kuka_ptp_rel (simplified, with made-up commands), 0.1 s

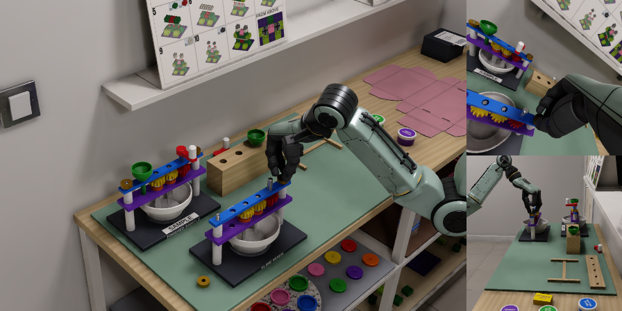R joints -22 10 124 -30 -107 37, 550 93 177, 0 0 -100, 86 -52 0, 8, tips 19 43 149, 31 71 151, 8 69 149, -13 48 80. Torso joints 724. Base. Camera 115 1134 1000, 39 -72 -57, -87 -49 3

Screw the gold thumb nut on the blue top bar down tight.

PTP_REL {A1 -0.02, A2 0.19, A3 0.28, A4 -0.07, A5 -0.41, A6 -0.22}
GRIP(6.4)
